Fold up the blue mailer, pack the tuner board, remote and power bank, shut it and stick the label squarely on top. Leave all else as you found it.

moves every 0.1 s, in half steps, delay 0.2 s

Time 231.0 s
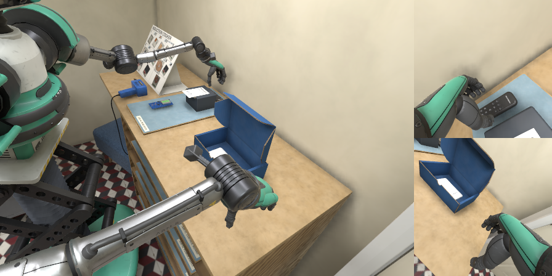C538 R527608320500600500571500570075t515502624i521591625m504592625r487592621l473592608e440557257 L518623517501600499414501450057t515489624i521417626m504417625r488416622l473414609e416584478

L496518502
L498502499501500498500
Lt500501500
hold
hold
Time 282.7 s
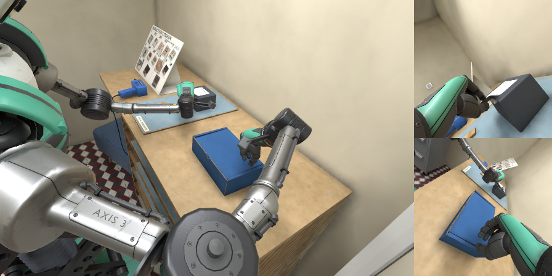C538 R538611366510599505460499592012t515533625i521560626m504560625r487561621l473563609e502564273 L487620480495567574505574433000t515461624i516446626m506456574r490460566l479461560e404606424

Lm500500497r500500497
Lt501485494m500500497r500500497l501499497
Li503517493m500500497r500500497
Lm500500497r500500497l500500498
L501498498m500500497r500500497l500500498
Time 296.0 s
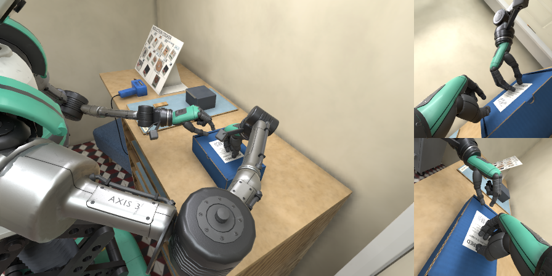C538 R528619384509599506461498592017t514531624i521563625m504562625r487563621l473565609e504568284 L507613405574566508434575492007t515469625i516437625m506456574r490460566l479461560e375611432

R499516504t501493500i500507500m500505500r500505500l499505500 L459464549t500517500i500483500
R498516506t501495500m500502500r500503500l499503500 L459466549t500518500i500483500
R498516506t501491501i500512501m500505500r500505500l500505500 L461466548t500518500i500483500
R498516506t501492501 L465466546t500517500i500483500
R499516504t502489501i501513501m500506500r500506500l500506500 L479478529t500517499i500484499
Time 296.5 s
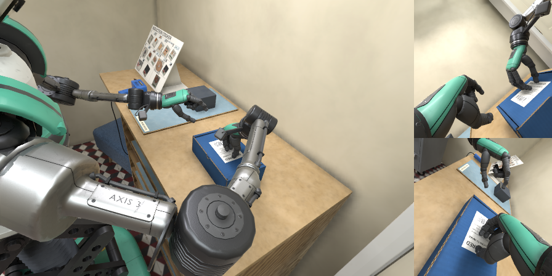C538 R528620385510599505461499592027t514525624i521566624m504568625r487568621l472570609e504568285 L496604417574566508434575492040t515491625i515415626m506456574r490460566l479461560e364600442

R497516503m500503500r500503500l500503500 L493494512t501513498i501488498
R497516503t502488500i501514500m500505500r500505500l500505500
R497516503t502490500i500511500m500503500r500503500l500503500 Lt500503499
R499516504t502487500i500513500m500506500r500505500l500506500
R497516503t502488500m500504500r500504500l500504500
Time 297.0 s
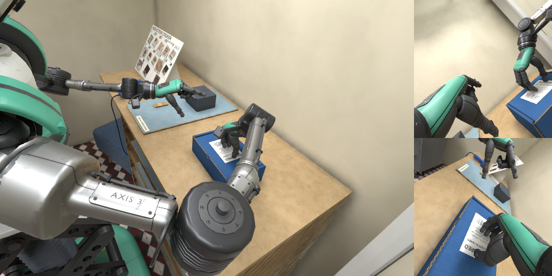C538 R527620387510599505461499592045t514517624i522579625m504575625r487576621l473578609e505568286 L492600422574566508434575492071t515512623i515395624m506456574r490460566l479461560e360597445

R497516503t502486500i500512500m500505500r500506500l500505500
R498516506r500504500
R496514507t500496501i500516500m500505500r500505500l500503500
R495514509t500498500i500519499m500506500r500505500l500505500
R497514510t499498500i500523499m500505500r500505500l500502500
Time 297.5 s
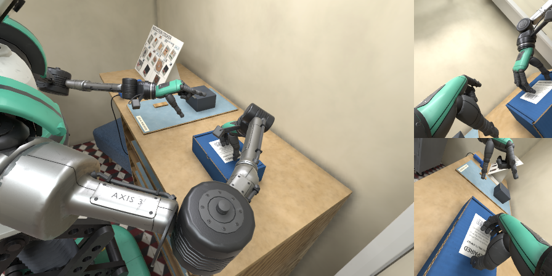C538 R527620388509599506461499592062t516504624i521580625m504582625r487583621l473585609e505568287 L492600422574567508434575492072t515512623i516395624m506456574r490460566l479461560e360597445

R498514509t500499500i500514498m500506500r500505500l500505499
R498514506i500497501m500509501r500504500l500504499
R498514506t499499501i500493502m500513501r500506500l500506498
R496514507t499500501i500492502m500513501
R496514507i500497501m500514501r500504500l500503499
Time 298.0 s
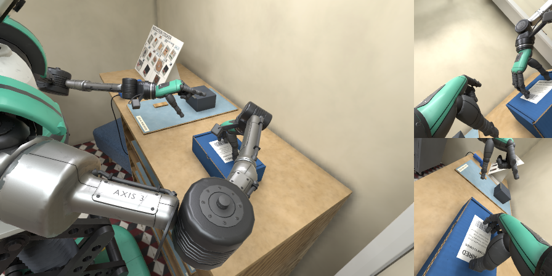C538 R526620390510599505461499592081t516498624i521602624m504586624r487590622l473592608e505569288 L492600422574567509434575492072t515512623i516395624m506456574r490460566l479461560e360597445

R498514506t499501500i500501500m500512500r500503500l500503499
R498514506t499499500i500505500m500510499r500505500l499505498
R496514507t499499500i500507500m500500499
R496514507i500506499m500495500
Rt500502501 L502500501
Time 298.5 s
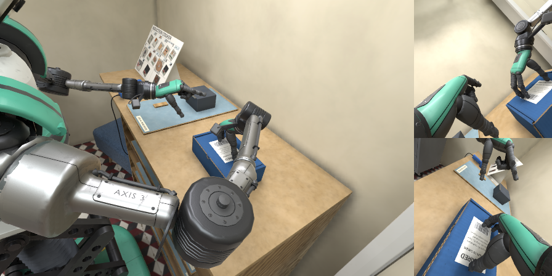C538 R525620391509599506461498592094t515493624i521597626m504606625r487598622l472598606e505569290 L492600422574567509434575492072t515512623i516395624m506456574r490460566l479461560e360597445

Rt500507502i500499500m500499501
Rt501512502i500496501m500498501
Rt501514502i500494501m500498501
R501510498t501513502i500495501
R500504500t501508502i500499501m500499501r500502500l500501499
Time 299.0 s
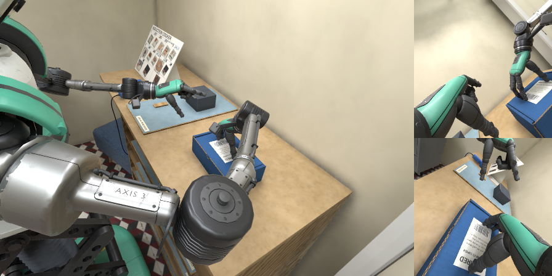C538 R525620392510599506461499592092t514493624i521599626m504601625r487599622l472600605e505569290 L492600422574567509434575492072t515512623i516395624m506456574r490460566l479461560e360597445

R502494494t501500501i500504500m500502501r500505500l500503498
R509482464t501495499i500506499m500504500r500507500l500505497
R519470430t501492498i500507498m500504500l500502499
R522462407
R522462404t500498499l500501500e487476425
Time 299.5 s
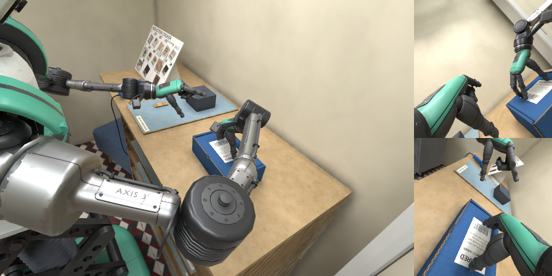C538 R525619390509599505460499592095t515493624i521602625m504604626r487605622l472603603e505568288 L492600423574567508434575492072t515512623i516395624m506456574r490460566l479461560e360597445

R522464407e483472426
R524466408
R522466407
R522466407
R522466407
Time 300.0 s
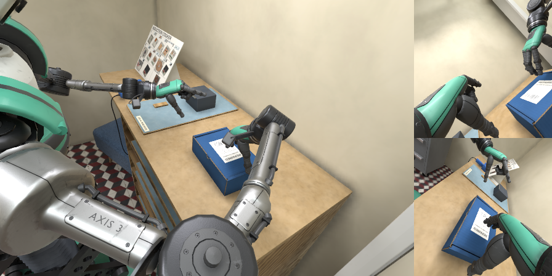C538 R531609366510599505461499592096t515488623i521606624m504606626r487607622l472604603e501563268 L492600422574567508434575492072t515512623i516395624m506456574r490460566l479461560e360597445

R521468414
R514480445
R505490478
hold
R500500503
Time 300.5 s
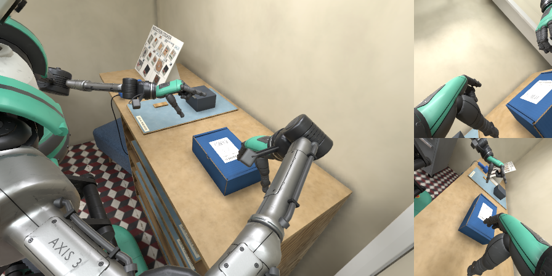C538 R536602344510599505461499592096t515488623i521606624m504606626r487607622l472603603e494559255 L492600422574567508434575492072t515512623i516395624m506456574r490460566l479461560e360597445

hold
hold
hold
hold
hold
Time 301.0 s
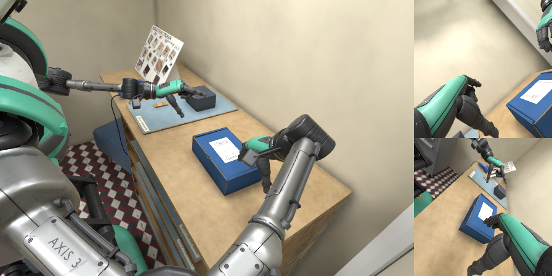C538 R536602344509599505460499592096t515488623i521606624m504606626r487607622l472604603e494559255 L492600422574567508434575492072t515512623i516395624m506456574r490460566l479461560e360597445

hold
hold
hold
hold
hold
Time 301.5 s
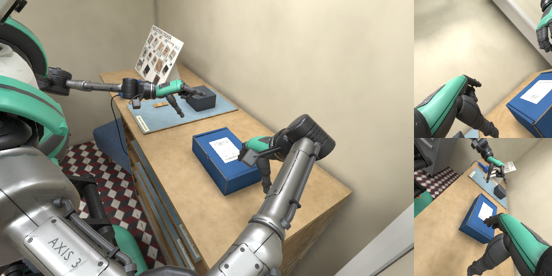C538 R536602345509599505461499592096t515488623i521606624m504606626r487607622l472603603e494559255 L492600422574567508434575492072t515512623i516395624m506456574r490460566l479461560e360597445

done
